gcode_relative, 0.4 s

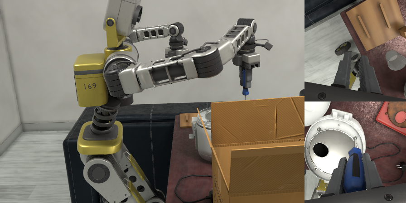R 499 -86 321, 1 4 -100, 33 -94 -3, 24. L 290 391 243, -1 0 -100, 69 -73 0, 15. Base. Camera 128 -1618 817, 1 94 -33, 100 -4 -7

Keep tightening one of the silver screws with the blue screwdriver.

T1 G91 G1 X0.8 Y6.5 Z0.0 A-2.6 B0.0 C-12.8 S0.0
